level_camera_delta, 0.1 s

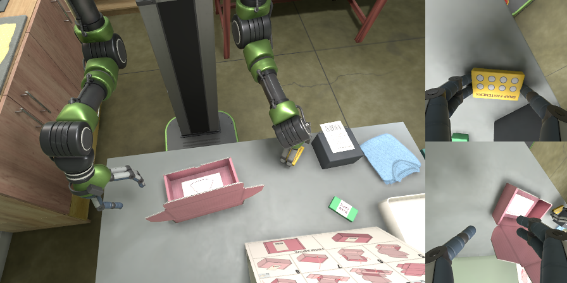R -265 639 174, 44 90 -3, 67 -31 67, 70, tips 0 -44 145, 12 43 146, -12 43 147. L 253 800 361, 10 99 -8, 58 0 82, 79, tips 0 49 146, 12 -47 147, -12 -47 147. Base. Camera 819, -4 89 46, 100 5 0

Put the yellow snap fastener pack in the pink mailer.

R500500500500500500501t500500500i500500500m500500500 L500495500500500500486t500489500i500510500m500510500
